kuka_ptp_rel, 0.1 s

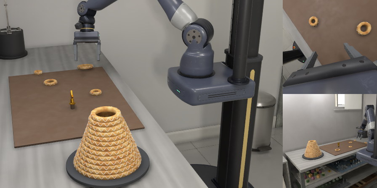R joints 41 50 72 22 70 -121, 487 -263 115, 12 37 -92, 94 -33 -2, 92. Torso joints 526. Base. Camera 808 1578 725, -28 -88 -39, -95 30 0

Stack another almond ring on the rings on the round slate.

PTP_REL {A1 2.29, A2 3.03, A3 -5.08, A4 -0.82, A5 2.95, A6 -1.77}
